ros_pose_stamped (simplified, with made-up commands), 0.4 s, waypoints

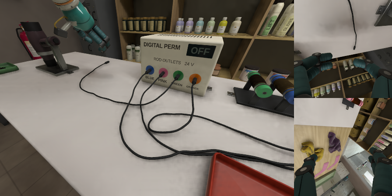R 452 -338 280, 70 -15 -70, 67 49 56, 126, tips 0 -75 146, 12 74 147, -12 74 147. L 373 514 120, 49 38 -79, -26 92 28, 46, tips 0 32 129, 12 -31 131, -12 -31 130. Base. Head 43 35. Camera 173 61 194, 60 56 -58, 68 -73 0
right_pose: {position: {x: 0.4524, y: -0.3380, z: 0.2803}, orientation: {x: 0.487, y: 0.782, z: 0.130, w: 0.367}}
right_gripper: {position: 0.1261}
right_thumb: {thumb_x: 0.0000, thumb_y: -0.0749, thumb_z: 0.1456}
right_index: {index_x: 0.0115, index_y: 0.0736, index_z: 0.1467}
right_middle: {middle_x: -0.0115, middle_y: 0.0736, middle_z: 0.1467}
left_pose: {position: {x: 0.3729, y: 0.5142, z: 0.1198}, orientation: {x: -0.088, y: 0.942, z: 0.175, w: 0.274}}
left_gripper: {position: 0.0458}
left_thumb: {thumb_x: 0.0000, thumb_y: 0.0318, thumb_z: 0.1293}
left_index: {index_x: 0.0115, index_y: -0.0310, index_z: 0.1305}
left_middle: {middle_x: -0.0115, middle_y: -0.0311, middle_z: 0.1304}
base: {forward: 0.0000, left: 0.0000, turn_left: 0.000}
head: {pan: 0.751, tilt: 0.619}

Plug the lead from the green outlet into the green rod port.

right_pose: {position: {x: 0.4518, y: -0.3389, z: 0.2805}, orientation: {x: 0.487, y: 0.782, z: 0.131, w: 0.367}}
left_pose: {position: {x: 0.3725, y: 0.5134, z: 0.1205}, orientation: {x: -0.088, y: 0.941, z: 0.176, w: 0.274}}
left_gripper: {position: 0.0459}
left_index: {index_x: 0.0115, index_y: -0.0311, index_z: 0.1304}
left_middle: {middle_x: -0.0115, middle_y: -0.0312, middle_z: 0.1303}
base: {forward: 0.0033, left: 0.0201, turn_left: 0.000}
